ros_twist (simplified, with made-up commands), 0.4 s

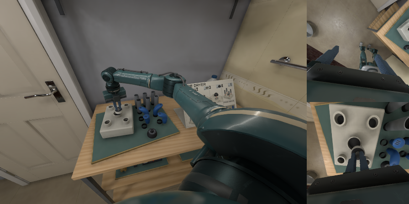R 598 -212 165, 8 -1 -100, -20 -98 0, 11. L 436 323 496, 0 0 -100, 0 -100 0, 110. Base. Head -41 36. Camera 96 -57 550, 61 -53 -58, -66 -75 0

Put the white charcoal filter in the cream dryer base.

right_twist: {linear: {x: 0.047, y: 0.016, z: -0.034}, angular: {x: 0.00, y: 0.00, z: 0.00}}
right_gripper: {position: 0.000}
left_twist: {linear: {x: 0.000, y: 0.000, z: 0.000}, angular: {x: 0.00, y: 0.00, z: 0.00}}
left_gripper: {position: 0.110}
cmd_vel: {linear: {x: 0.000, y: 0.000}, angular: {z: 0.000}}
head: {pan: 0.00, tilt: 0.00}
